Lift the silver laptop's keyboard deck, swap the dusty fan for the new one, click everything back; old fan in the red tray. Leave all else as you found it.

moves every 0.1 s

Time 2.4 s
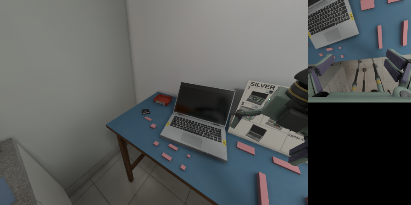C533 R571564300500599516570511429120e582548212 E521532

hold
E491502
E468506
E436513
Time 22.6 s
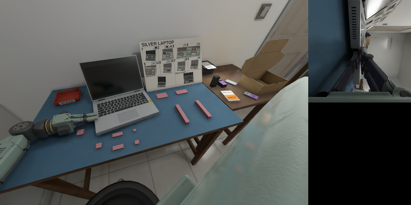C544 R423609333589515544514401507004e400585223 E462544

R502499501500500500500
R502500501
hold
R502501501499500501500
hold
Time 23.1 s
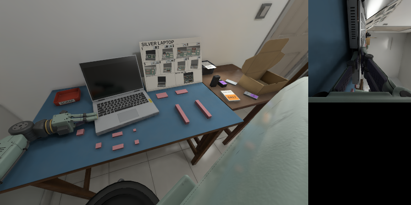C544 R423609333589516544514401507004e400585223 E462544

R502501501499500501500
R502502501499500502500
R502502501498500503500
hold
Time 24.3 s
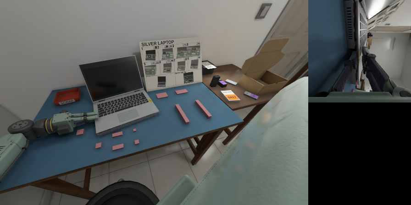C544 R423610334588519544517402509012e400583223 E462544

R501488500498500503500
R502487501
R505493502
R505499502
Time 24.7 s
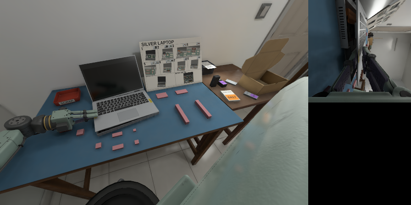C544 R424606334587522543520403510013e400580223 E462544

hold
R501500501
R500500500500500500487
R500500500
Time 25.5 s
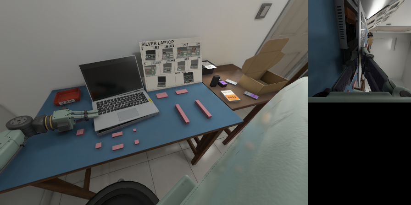C544 R425606334588521543519402509006e400580223 E462544

hold
hold
R500499500
R500492500500500500500
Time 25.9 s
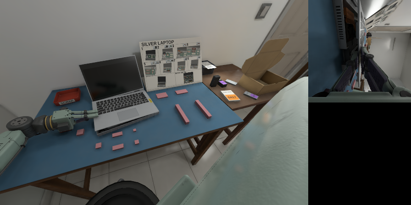C544 R425605334588519544517402508005e400581223 E462544

R501485500501500497500
R500479500502500496500
R499474500502500495500
R499473500503500494500
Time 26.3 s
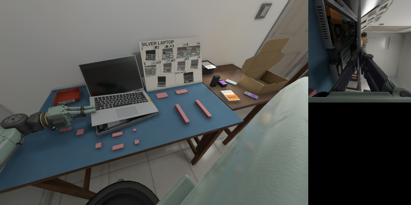C544 R425596334589512544511401506003e400581222 E462544

R499477500503500494500
R500485499502500495500
hold
R500499500501500498500
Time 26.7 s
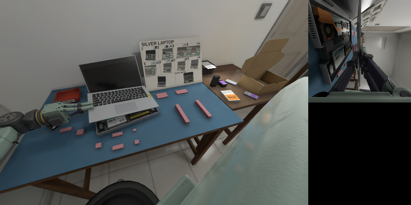C544 R425591334589508544507400504003e400581222 E462544

hold
R502499500
R514499500501500498500
R528499500e501498493
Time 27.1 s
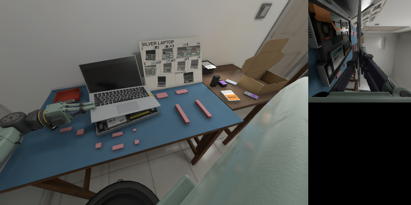C544 R429591334589507544506400504003e401582221 E462544

R541500499501501498500e502497492
R549500499e502500492
R553500498e502503492
R556500498e501503497
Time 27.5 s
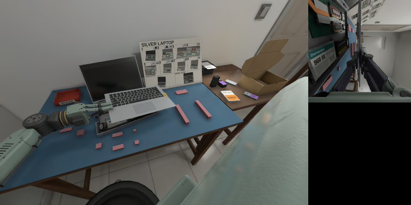C544 R450592334589507544506400503003e402581217 E462544

R556500499501502499500
R555500499
R556500498
R556500498
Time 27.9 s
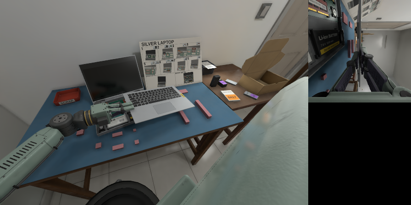C544 R473591334590507544506400503003e401580218 E462544

R556500499
R555500499
R557500498
R557500499
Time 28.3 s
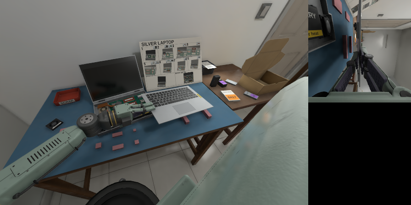C544 R497592334590507544506400503003e400581226 E462544

R556500499501502499500
R552500499
R542504499500502499500
R532508499500501500500
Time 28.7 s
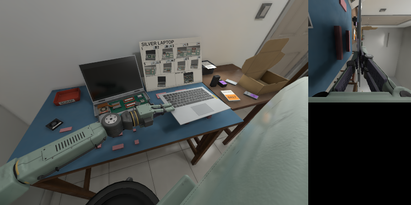C544 R517593334590508542507400503003e398581242 E462544

R518513500500501501500
R509516499500501501500
R504517500499500501500
R501517500499500502500
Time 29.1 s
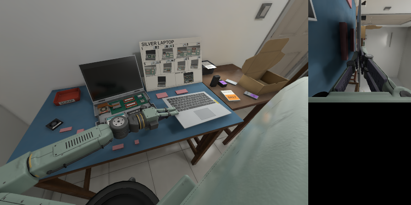C544 R521600334590511542510401505003e398582248 E462544

R499518500498500505500
R498519500497500509500
R498518499495500511500
R498518499493500512500
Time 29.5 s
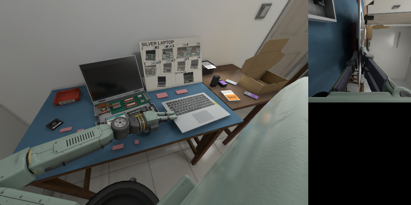C544 R520607334589521541520402508005e399576250 E462544

R499516499493500512500
R499514500494500511513
R500509500495500509500
R500503500
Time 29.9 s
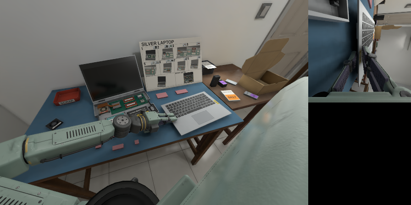C544 R520611334586533540530406514018e401563254 E462544

hold
hold
hold
R492499496
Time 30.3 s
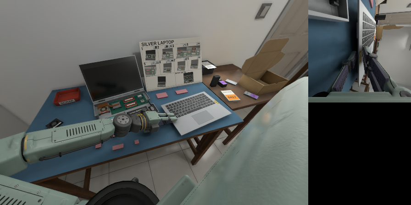C544 R519611333585534539531406514018e401560255 E462544

R484495493
R483487493
R487479496500502501515
R486479500501505503500
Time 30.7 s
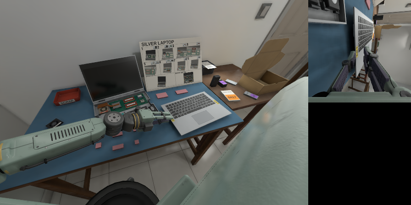C544 R513605331585536538533407514023e402556245 E462544

R482483504502508506500
R478490507504511509500
R475495510504513511500
R476498511504514511500
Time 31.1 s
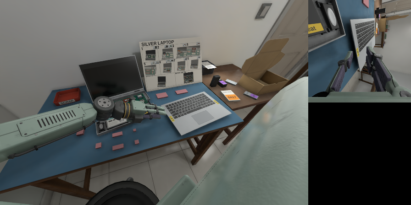C544 R503601334585546526547412503034e404548244 E462544

R475498512504515511500e500499515
R475499512505515512500e497510517
R475500512504514512500e498508518
R474500512504514512500e501504520
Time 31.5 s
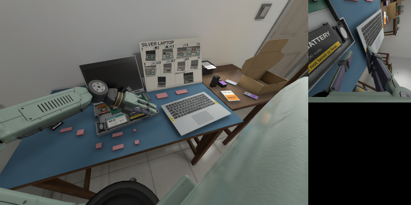C544 R492601339580559511560421486034e404550251 E462544

R475499512504515512500e500506519
R475500512505515512500e502504520
R475500512504514512500
R475499512504514512500e506496521
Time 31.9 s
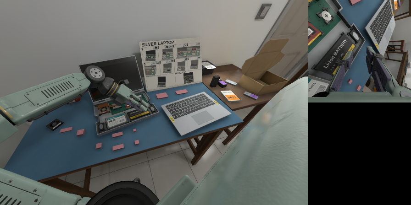C544 R481601344570572499568434468034e405551259 E462544

R475499512504515512500e504504521
R475499512505515512500e505503521
R475499512505514512500
R475499511504514512500
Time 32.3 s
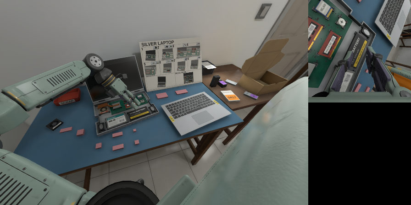C544 R470600349555583491569448449034e407551268 E462544

R475500512504515512500e507498519
R475500512504514512500e505505519
R475499512505514512500e506502516
R475499512505514512500
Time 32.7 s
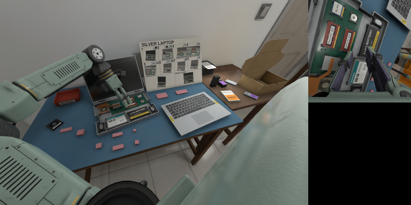C544 R459600354538592486564464432034e410551275 E462544

R474498513505515513500
R474499513504515513500
R474500512504515512500
R475504512504514512500
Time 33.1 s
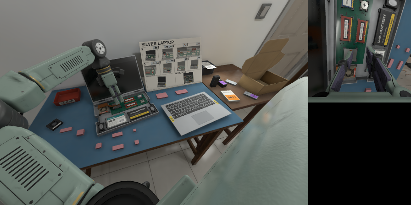C544 R448599359518597485552478418034e413548280 E462544

R477508511504513511500
R484513508504509508500
R490515505503505505500
R495511502501502502500
